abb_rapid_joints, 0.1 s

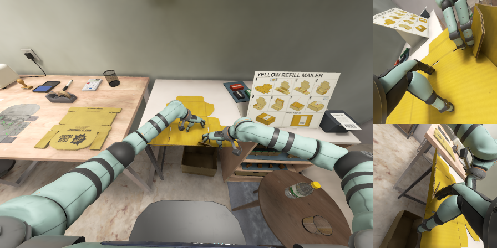R joints 46 55 -61 110 79 -53 7, 424 -117 32, 5 -1 -100, 40 92 2, 76, tips 13 -5 105, 17 83 106, 3 84 105. L joints 52 9 -35 61 77 -73 -15, 538 -39 13, 2 -2 -100, -34 94 -3, 81, tips 13 9 103, 18 -88 105, 4 -90 105. Torso joints 309. Base. Head 1 47. Camera 101 3 574, 64 2 -77, 2 -100 0
T_ROB_R: MoveAbsJ [46.3,55.2,-60.5,110.3,78.9,-52.9,7.3], vmax, fine, tool0;
T_ROB_R: g_MoveTo 75.9;
T_ROB_R: Set_thumb [12.9,-5.2,104.8];
T_ROB_R: Set_index [17.3,82.9,105.6];
T_ROB_R: Set_middle [3.4,83.8,105.2];
T_ROB_L: MoveAbsJ [52.4,9.0,-35.2,60.6,76.7,-73.0,-15.2], vmax, fine, tool0;
T_ROB_L: g_MoveTo 80.6;
T_ROB_L: Set_thumb [13.3,9.2,102.7];
T_ROB_L: Set_index [17.8,-88.0,104.6];
T_ROB_L: Set_middle [3.8,-89.8,104.9];
Set_torso [309.3];
Set_base [0.0,0.0,0.0];
Set_head [1.4,46.6];

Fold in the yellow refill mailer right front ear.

T_ROB_R: MoveAbsJ [47.7,56.5,-60.0,108.3,83.6,-52.5,3.4], vmax, fine, tool0;
T_ROB_R: g_MoveTo 76.8;
T_ROB_R: Set_thumb [12.9,-5.7,104.4];
T_ROB_R: Set_index [17.7,83.8,104.6];
T_ROB_R: Set_middle [3.3,84.0,105.2];
T_ROB_L: MoveAbsJ [52.9,8.1,-35.6,57.7,76.6,-72.7,-16.3], vmax, fine, tool0;
T_ROB_L: Set_thumb [13.9,5.8,103.4];
T_ROB_L: Set_index [17.8,-89.3,104.5];
T_ROB_L: Set_middle [4.9,-91.7,106.4];
